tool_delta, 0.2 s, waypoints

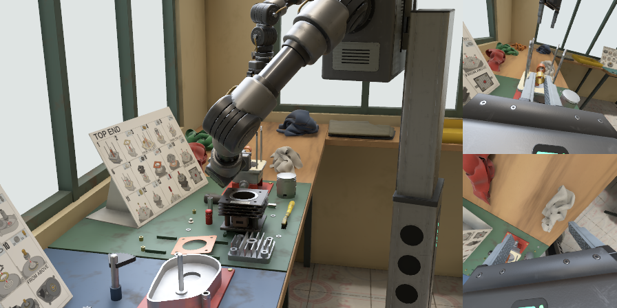R 117 346 1998, 0 100 0, 82 0 57, 110. L 16 466 1604, 23 5 97, 97 0 -23, 18. Base. Camera 1435, 0 28 96, 100 1 0

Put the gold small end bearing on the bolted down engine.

R500500500 L483506521500503500498 B500500500
